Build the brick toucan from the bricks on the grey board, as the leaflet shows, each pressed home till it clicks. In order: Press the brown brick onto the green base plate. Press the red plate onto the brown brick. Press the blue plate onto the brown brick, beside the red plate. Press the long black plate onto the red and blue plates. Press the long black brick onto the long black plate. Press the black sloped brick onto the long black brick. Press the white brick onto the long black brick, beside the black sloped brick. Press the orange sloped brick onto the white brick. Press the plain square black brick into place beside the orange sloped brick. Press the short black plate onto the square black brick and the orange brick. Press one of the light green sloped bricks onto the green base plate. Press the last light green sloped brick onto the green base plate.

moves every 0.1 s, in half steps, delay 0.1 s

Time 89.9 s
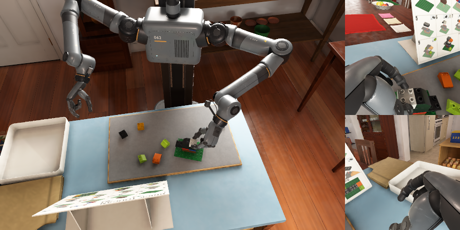C553 R393719421535574443415500448027t517516623i526576624m506544575r487540567e378650540 L518738390437576514505487599014t516476623i525434625m506455563r486457556e614681470

L500502500t500501500i500499500
Lt500501500i500498500
Lt501505500i501494500m500500502r500501502
Lt501508500i501491500m500501506r500501505
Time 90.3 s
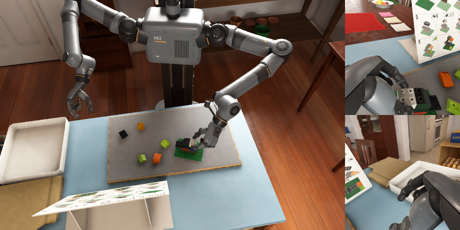C553 R393719420535574443415500448027t517516623i526576624m506544575r487540567e378651540 L518738390437577514505486599018t516478624i525432625m506455563r486457556e613681470

Lt501505500i501493500m500500506r500501505
Li500497500m500500506r500501505
Lt500499500m500500506r500501505
Lr500501505e500514500
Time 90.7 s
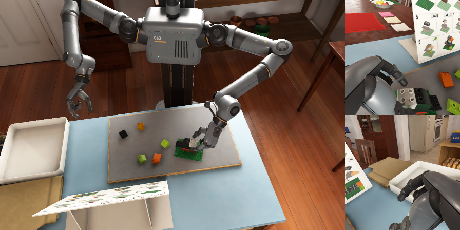C553 R393719420535574443415500448027t517516623i526576624m506544575r487540567e378651540 L518738390437577514505486599027t517484624i526424625m506455570r487459562e613681470

Lm500501503e500538504
Re500502500 Lm500500502e501550506
L500500500m500500501e500552509
Le498556510
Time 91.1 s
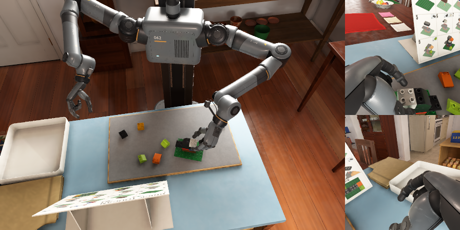C553 R393719420535574443415500448027t517516623i526576624m506544575r487540567e378650540 L518738390437577514505486599026t517483624i526424625m506456574r487459566e614687471

Le493560510
Le487572510
Le483574510
Le478574510
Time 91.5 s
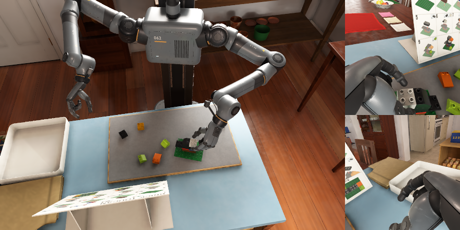C553 R393719420535574443415500448027t517516623i526576624m506544575r487540567e378651540 L518738389437576514505486599026t517483624i526424625m506456575r487459566e612701473

L498500501e471576509
Le462580509
Le456578509
Le451572509
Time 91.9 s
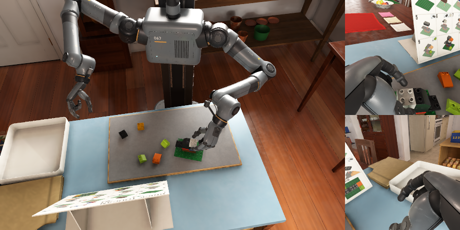C553 R393719420535574443415500448027t517516623i526576624m506544575r487540567e378651540 L518738390437576514505486599026t517483624i526424625m506456575r487459566e607717476

L500496500e464546503
L498490501e483516497
L493480499499494498500
L488472499500488500500
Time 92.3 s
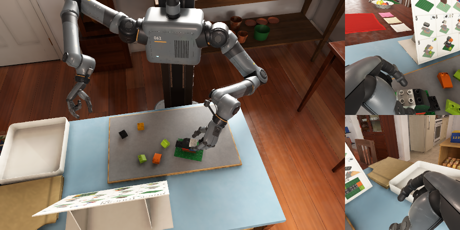C553 R393719420535574443415500448027t517516623i526576624m506544575r487540567e378651540 L517736390437577514504486599026t517483624i526424625m506456575r487459566e600727477

L479470499500480500500
L471470500500474500500
L466470498500468500500
L462472498498464501500
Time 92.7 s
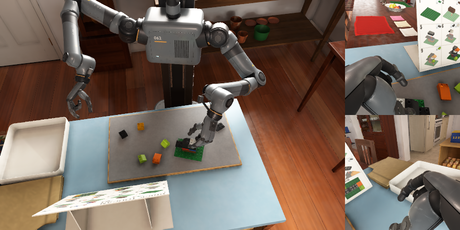C553 R393719420535574443415500448027t517516623i526576624m506544575r487540567e378651540 L513730389436577503488486598026t517483624i526424625m506456575r487459566e597728474

L462476498498462501500
L460480499498462501500
L462486498498464501500
L461492496498464501500
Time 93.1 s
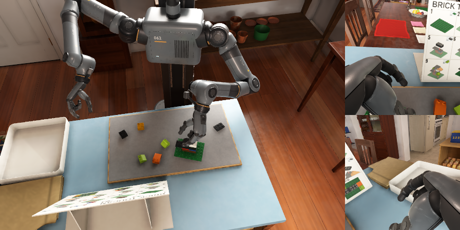C553 R393719420535574443415500448027t517516623i526576624m506544575r487540567e378651540 L504725388437576484461487591026t517483624i526424625m506456575r487459566e589730467

L461496496500462500500
L461500496500464500500
L459500497500464500500
L459500497498464501500
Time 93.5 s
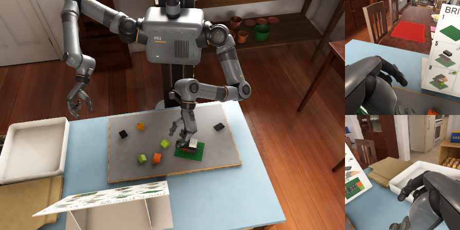C553 R393719420535574443415500448027t517516623i526576624m506544575r487540567e378651540 L496724386444576468438487577026t517483624i526424625m506456575r487459566e577732460

L461500496498462501500e435492469
L461502496500462500500e433490469
L459508497500464500500
L459516497499464498500
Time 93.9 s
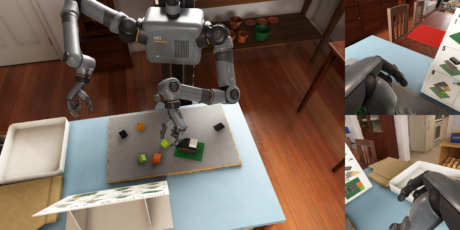C553 R393719420535574443415500448027t517516623i526576624m506544575r487540567e378651540 L488724385455576453419487557026t517483624i526424625m506456575r487459566e562731453

L460524494497464499500
L460532494498464501500e403520523
L458544495500464500500e391528542
L459552497500464500500e401516539
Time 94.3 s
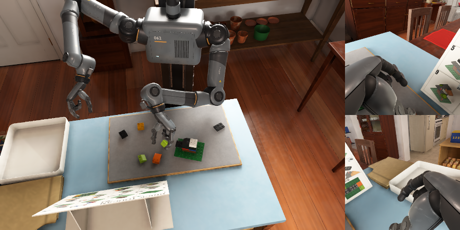C553 R393719420535574443415500448027t517516623i526576624m506544575r487540567e378651540 L479730384470576442406488533026t517483624i526424625m506456575r487459566e544732453

L463548495498466501500e419502529
L470540496498470501500e434492520
L477530498500478500500e452488511
L486520498500486500500e470490507
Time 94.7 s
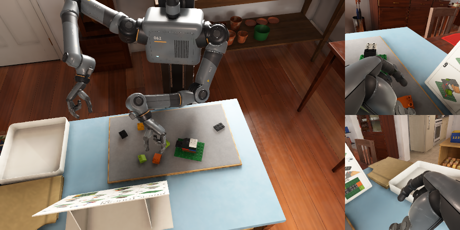C553 R393719420535574443415500448027t517516623i526576624m506544575r487540567e378651540 L472740383485575436401489510026t517483624i526424625m506456575r487459566e526733459

L493510499
hold
hold
L505508496
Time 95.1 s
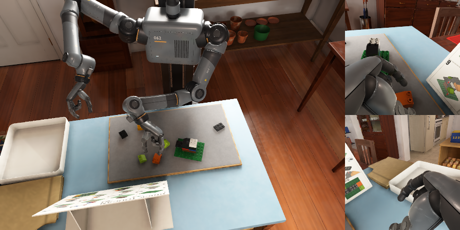C553 R393719420535574443415500448027t517516623i526576624m506544575r487540567e378651540 L471742383488575435401489506026t517483624i526424625m506456575r487459566e522731460

L509518491500502500500e516502492
L512528488500504500500e529502487
L514534487t500497500i500502500e531502486
L511534490500502500500t500495500i499504500e522502490
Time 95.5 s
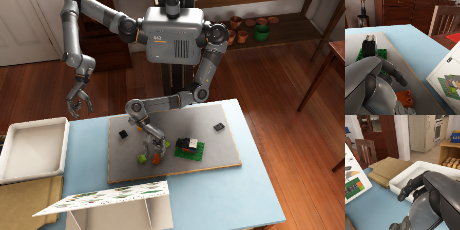C553 R393719420535574443415500448027t517516623i526576624m506544575r487540567e378651540 L473746381487575436401489507026t517483624i526424625m506456575r487459566e525732459

L505528496t500495500e515502493
L500518500t500496500i499504500e510498493
L500510500t500496500i499504500e507496492
Lt500496500i499504500
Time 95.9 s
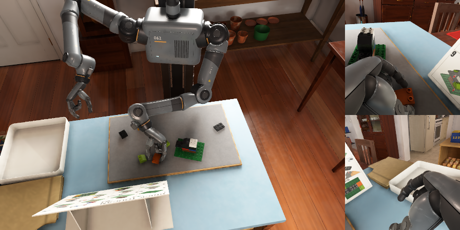C553 R393719420535574443415500448027t517516623i526576624m506544575r487540567e378651540 L473752380486575435401489508018t517478624i526429625m506456575r487459566e529732457

Lt500496500i500504500
Lt500499500i500501500
Lt501493498i500506498m500500499r500500499
Lt501486496i499513496m500500497r500500497
Lt502482495i499517495
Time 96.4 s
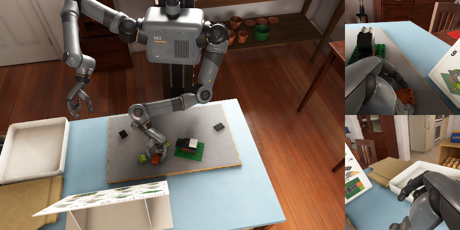C553 R393719420535574443415500448027t517516623i526576624m506544575r487540567e378651540 L474752380486575436401489508015t517476624i525431625m506456575r487459566e529732457

Lm500500497r500500497
Li499517495m500500497r500500497
Lm500500497
L500494500m500500497r500500497
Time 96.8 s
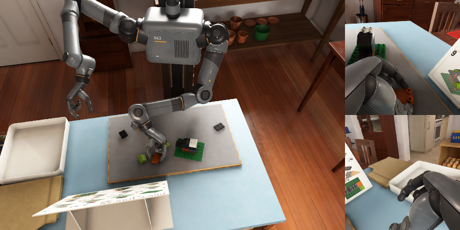C553 R393719420535574443415500448027t517516623i526576624m506544575r487540567e378651540 L474752380486575436401489508013t516474623i525433624m506456570r487459562e529732457

L503486501500502500500
L507470501500506500500m500500497r500499497
L517458503500512500500
L527446505500520500500
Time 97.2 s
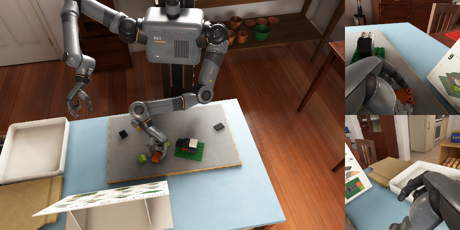C553 R393719420535574443415500448027t517516623i526576624m506544575r487540567e378651540 L474747380484575436401489511013t515474623i525433624m506456567r487459559e530732456

L534438506500528500500t504483496m500500497r500499498
L536432507500532500500e565502488
L541432507500536500500
L543440507500536500500
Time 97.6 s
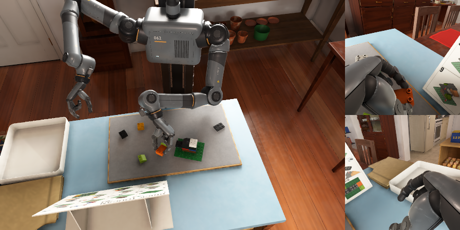C553 R393719420535574443415500448027t517516623i526576624m506544575r487540567e378651540 L481734382471575441406488532013t515474623i525433624m506456564r486458557e541733454

L541452507500536500500
L540468506500536500500
L542480505500534500500
L542490505502534499500e571504520
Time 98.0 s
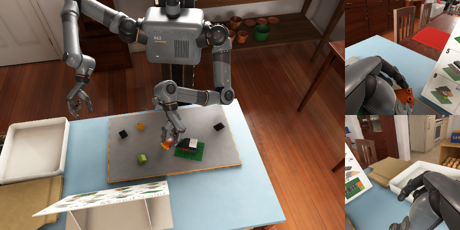C553 R393719420535574443415500448027t517516623i526576624m506544575r487540567e378651540 L490725383456575451418488556013t515474623i525433624m506456563r486458556e556734455

L540498506502536499500e573502524
L540500506500536500500
L540500506500536500500
L540500506500536500500
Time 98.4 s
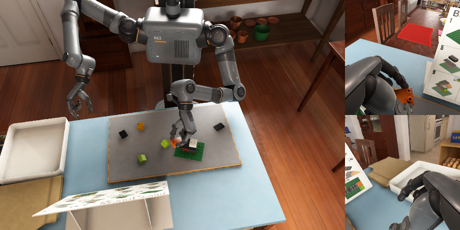C553 R393719420535574443415500448027t517516623i526576624m506544575r487540567e378651540 L498724385445576465436488575013t515474623i525433624m506456563r486458556e571735460

L538502506500536500500
L540502506500536500500
L540502506500536500500t505483496m500499500
L540506506502536499500e552486531
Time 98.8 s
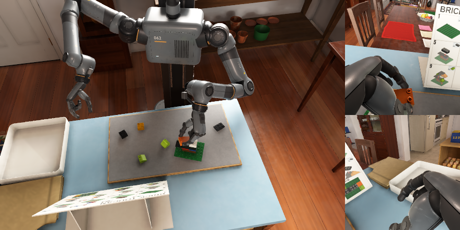C553 R393719420535574443415500448027t517516623i526576624m506544575r487540567e378651540 L506725386437576481458488590013t515474623i525433624m506456563r486458556e583735467

L539510504502534499500e548484528
L539512504500536500500
L537512505500536500500
L535510504500532500500
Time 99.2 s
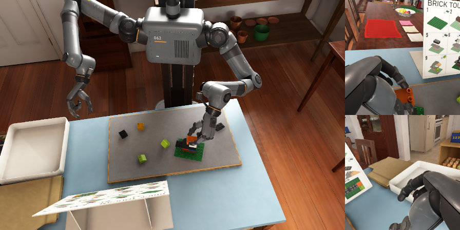C553 R393719420535574443415500448027t517516623i526576624m506544575r487540567e378651540 L515727388435576499483488598014t517474623i525433624m506455563r486458556e593732474

L530508504500526500500
L521506503502518499500
L512504501502512499500
L504502500500506500500
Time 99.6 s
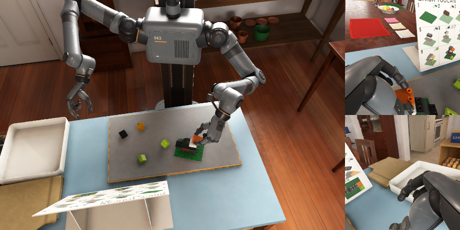C553 R393719420535574443415500448027t517516623i526576624m506544575r487540567e378651540 L520728389435576510501487599014t517474623i525433624m506455563r486458556e598729477

hold
hold
hold
L504508503501502502500
L508516503500502504500
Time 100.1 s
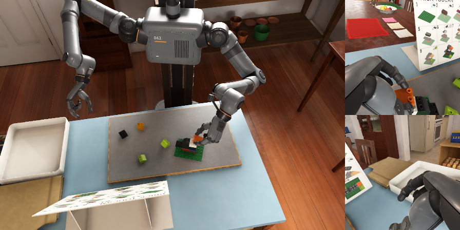C553 R393719420535574443415500448027t517516623i526576624m506544575r487540567e378651540 L521729389435575511502487599014t517474623i525433624m506455563r486458556e598729477

L505514502
L500508500
L497504499
hold
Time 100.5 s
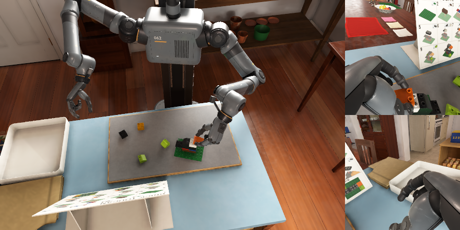C553 R393719420535574443415500448027t517516623i526576624m506544575r487540567e378651540 L521731389434574512503487599014t517474623i525433624m506455563r486458556e598730479

L499502498
L502502499
L502502499
L500502500
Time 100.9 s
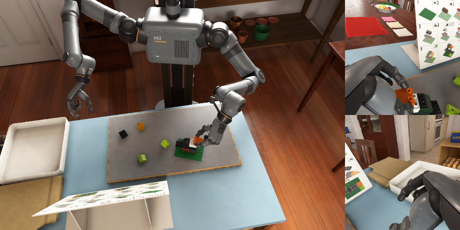C553 R393719420535574443415500448027t517516623i526576624m506544575r487540567e378651540 L521732389434574512503487599014t517474623i525433624m506455563r486458556e598730479

hold
hold
L499500498t504479494i498521493
Lt505468488i497531487
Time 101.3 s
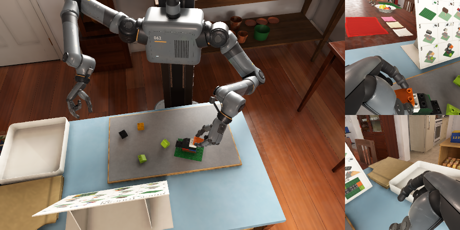C553 R393719420535574443415500448027t517516623i526576624m506544575r487540567e378651540 L521732389434574512503487599014t517474623i525433624m506455563r486458556e598730479

Lt505466486i497532485
L500502500t506465486i497533485
L500506500i497533484
L500512500
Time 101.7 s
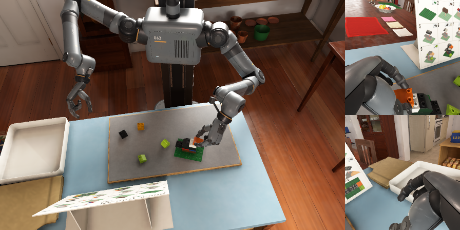C553 R393719420535574443415500448027t517516623i526576624m506544575r487540567e378651540 L521732389434574512503487599012t515473623i525433624m506455563r486458556e598730479

L500518500
L500520500
L500526500
L500532500
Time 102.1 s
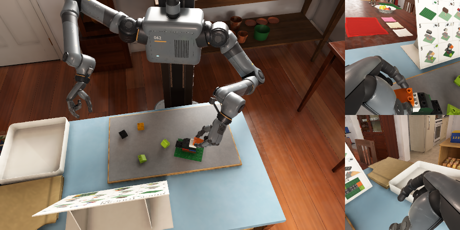C553 R393719421535574443415500448027t517516623i526576624m506544575r487540567e378651540 L521733389434574511503488599012t516473623i525433624m506455563r486458556e598731479

L500532500t504465486i497533485
hold
hold
L500516500t502482495i499518494
L500504500t501500500i500501500
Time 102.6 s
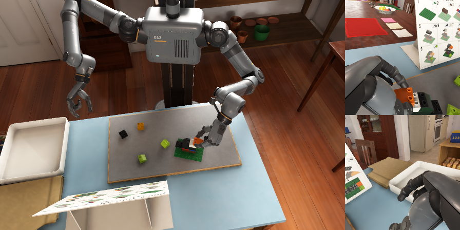C553 R393719421535574443415500448027t517516623i526576624m506544575r487540567e378651540 L521733389433574511504489599012t516473623i525433624m506455563r486458556e598731480

L500502500t501501500i500499500
Lt501501500i500499500
Lt500501500i500498500
Lt500502500i500498500
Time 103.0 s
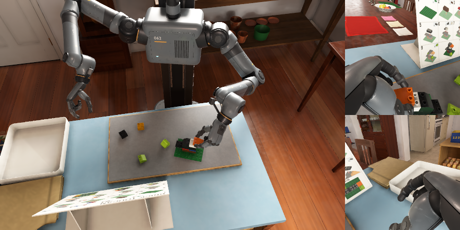C553 R393719420535574443415500448027t517516623i526576624m506544575r487540567e378651540 L521733389434574512503487599016t517475623i526430625m506455563r486458556e598731479

Lt500509500i501493500m500501504r500501504
Lt500508500i501493500m500500506r500502506
Lt500505500i500496500m500500506r500502507
R503502501 L500496500m500500506r500501506
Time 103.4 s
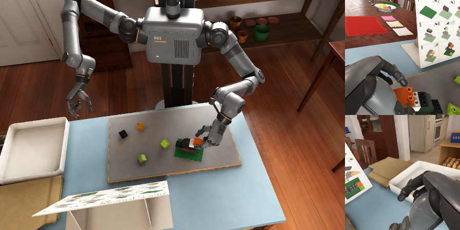C553 R393719420535574443415500448027t517516623i526576624m506544575r487540567e378651540 L521733389434574512503487599026t517483623i526424625m506456568r487459561e598731479

R513508499 L500492500i500501500m500500505r500500504
R528516498503502501500 L502484499m500501504r500500503
R547526496507502501500 L505474502
R564536495509504500500 L513468505500496500500
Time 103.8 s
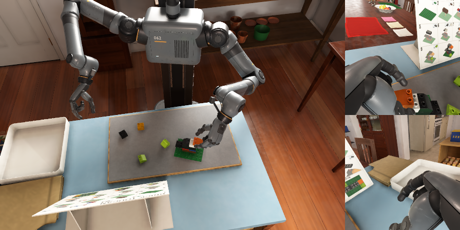C553 R397722420534575444414501448027t517516623i526576624m506544575r487540567e377651538 L521731389434574512503487599026t517483623i526424625m506456574r487460566e598730479

R579546494511504499500 L531468510500490500500m500500501
R588552494512504501500 L551472516497484499500
R593554496513506500500 L572480522497478499500
R591550495513506499500 L588488528496474502500
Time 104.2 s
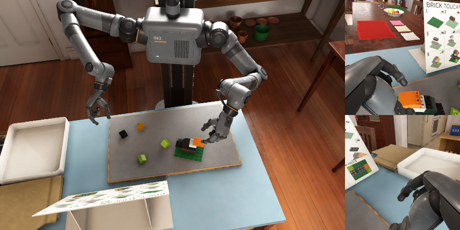C553 R414732419533580449413505451027t517516623i526576624m506544575r487540567e372657523 L530724391434575505494489599026t517483623i526424625m506456575r487460567e601728482

R580546496511504499500 L598494530496472500500
R565538496509504500500e504540414 L599496529496470500500
R546528499506502499500 L599494529497470499500
R528516498504502500500 L599494529497470499500
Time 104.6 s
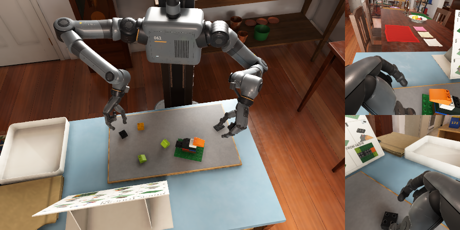C553 R430741418532583455411509454027t517516623i526576624m506544575r487540567e370668503 L551723397434574488473492596026t517483623i526424625m506456575r487460567e606730498

R512508501 L598494530497470499500
R504502500 L598494530496470497500
L598496530496470497500
L601496528495470498500
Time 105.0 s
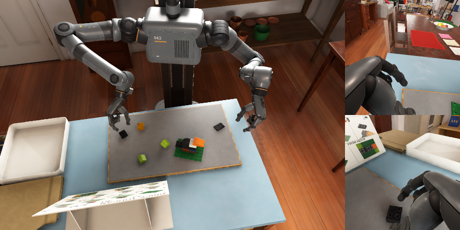C553 R432743418531584455411509455027t517516623i526576624m506544575r487540567e371670497 L572721403440575472452495587026t517483623i526424625m506456575r487460567e605731513

L600496526497470499500
L599494527497470499500
L597496528496468497500
L594496527496470497500
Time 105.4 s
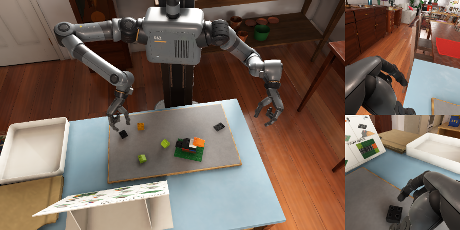C553 R432743418531584456411509455027t517516623i526576624m506544575r487540567e371670497 L594720408449574457433497575026t517483623i526424625m506456575r487460567e602733523

L586496524496474497500
L568496519499478498500
L548498513499484498500
L530498508499490498500
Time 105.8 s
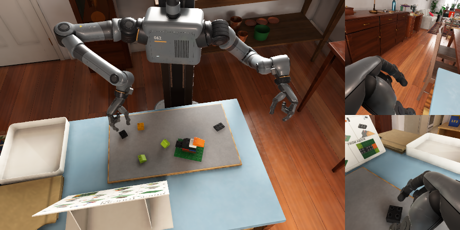C553 R432743418531584456411509455027t517516623i526576624m506544575r487540567e371670497 L612719413459574447421499561026t517483623i526424625m506456575r487460567e599734528

L512498503
hold
hold
hold
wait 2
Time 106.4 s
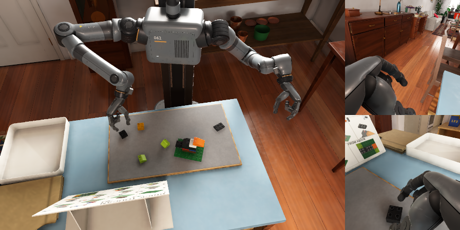C553 R432743418531584456411509455027t517516623i526576624m506544575r487540567e371670497 L614719413461574446419500559026t517483623i526424625m506456575r487460567e599734529

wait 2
R497508495
R497518488
R494528483 L499500498
R493534481t500503500i500498500
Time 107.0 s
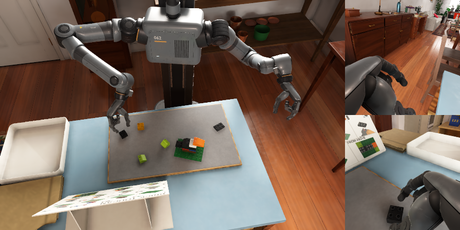C553 R432745417531584456411509455027t517516623i526576624m506544575r487540567e371671496 L614719413461574446419500559026t517483623i526424625m506456575r487460567e599734529

R496534486t500505500i500496500
R497528495
R500518500t500504500i500497500
R500510500t500503500i500497500
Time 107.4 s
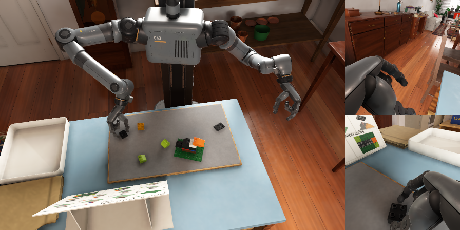C553 R431752414531584456411509455021t517521623i526572624m506544575r487540567e372675494 L614719413461574446419500559026t517483623i526424625m506456575r487460567e599734529

Rt500503500i500497500
Rt500503500i500497500
Rt500503500i500497500
Rt499500500i500497500
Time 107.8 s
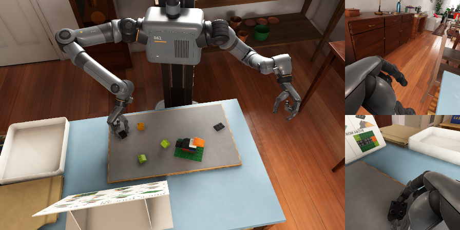C553 R431753414531584456411509455016t517523623i526569624m506544575r487540567e372676493 L614719413461574446419500559026t517483623i526424625m506456575r487460567e599734529

Rt500505499i500496499m500500499r500500499
Rt501512497i499490497m500500497r500500497
Rt502518495i499485495
Rt502517496m500500497r500500497
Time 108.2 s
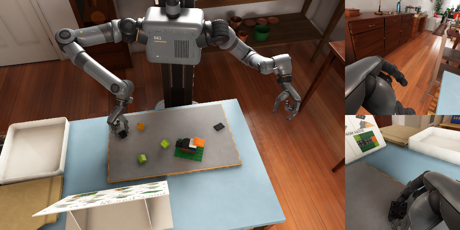C553 R431753414531584456411509455014t516525623i525567624m506544573r487541565e372676493 L614719413461574446419500559026t517483623i526424625m506456575r487460567e599734529

Rt503517496i499484495m500500497r500500497
R500494500m500500497r500500497
R500486500m500500497r500500497
R504476500500498500500t504516496m500500497r500500497
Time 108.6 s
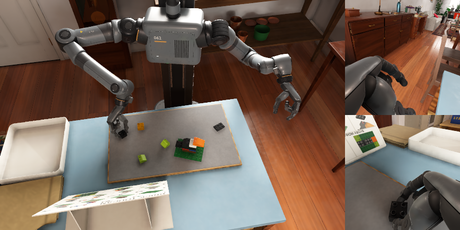C553 R431752414531584456411509455013t515526623i525567624m506544569r487541561e372676493 L614719413461574446419500559026t517483623i526424625m506456575r487460567e599734529

R510466498500496500500
R525464493500494500500m500500497r500501497
R543464489500490500500
R564470481500482500500m500500497
